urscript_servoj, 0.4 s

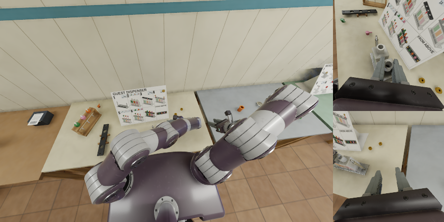R joints 62 27 35 115 95 46 3, 340 -381 1025, 68 25 -69, 34 -94 0, 38. L joints -60 50 63 19 136 -83 139, 392 -75 983, 40 68 -61, 86 -50 0, 23. Torso joints 844. Base. Camera 12 -13 1708, 56 -8 -82, -14 -99 0
servoj([1.0905, 0.4788, 0.6109, 2.0098, 1.6643, 0.7999, 0.0575]) # right
rq_move(151) # right
servoj([-1.0415, 0.8741, 1.0958, 0.3285, 2.3743, -1.4517, 2.4303]) # left
rq_move(193) # left
set_torso([0.844])
set_base([0.000, 0.000, 0.0000])

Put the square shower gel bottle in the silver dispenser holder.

servoj([-1.0417, 0.9168, 1.0777, 0.3165, 2.3729, -1.4423, 2.4382]) # left
rq_move(253) # left
set_base([0.000, 0.000, 0.0002])
